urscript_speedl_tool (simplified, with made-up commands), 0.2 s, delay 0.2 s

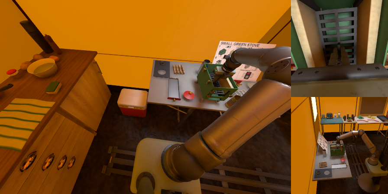R 514 536 514, 0 99 11, 100 1 -9, 8. Base. Camera 667, 0 82 57, 100 0 0

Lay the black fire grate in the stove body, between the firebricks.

speedl(in_tool([-0.003, 0.001, 0.039, 0.00, 0.00, 0.00]), a=5)
rq_move(254)
set_base([0.000, 0.000, 0.00])
